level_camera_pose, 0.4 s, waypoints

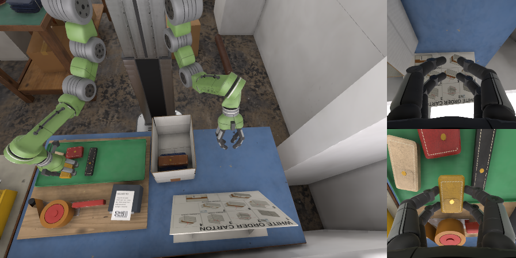R -534 836 221, 0 100 -1, 100 0 5, 42, tips 18 -28 146, 18 29 146, -18 29 146, -18 -29 146. L 187 680 303, 13 89 -43, 99 -10 9, 20, tips 18 18 147, 18 -18 146, -18 -18 146, -18 18 146. Base. Camera 1713, 5 88 47, 100 -5 0
R367709305500600499600500505042t500500500i500500500m500500500r500500500 L547670326513589457599490509020t500500500i500500500m500500500r500500500 B500500500

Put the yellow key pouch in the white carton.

R398689309500600500594500466027t500509498i500488497m500488497r500511498
